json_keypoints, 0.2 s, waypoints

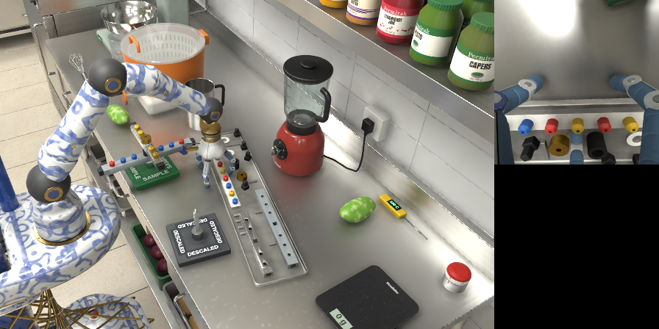R 540 -11 20, 0 0 -100, 70 72 0, 93, tips 0 -54 147, 47 27 146, -48 28 146. Base. Camera 27 -1113 1107, 38 65 -65, 87 -49 2
{"arm": {"points": [539.7, -10.8, 139.5, 500.8, -51.5, 19.4, 579.5, 29.6, 19.6], "thumb": [0.0, -54.3, 146.7], "index": [47.2, 26.9, 146.1], "middle": [-47.6, 27.6, 146.4]}, "base": [0.0, 0.0, 0.000]}

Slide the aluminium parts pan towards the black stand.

{"arm": {"points": [542.8, -10.4, 163.3, 505.9, -49.7, 43.4, 579.8, 28.0, 43.1], "thumb": [0.0, -54.4, 146.6], "index": [47.4, 27.0, 145.9], "middle": [-42.1, 22.5, 146.5]}, "base": [0.0, 0.2, 0.000]}
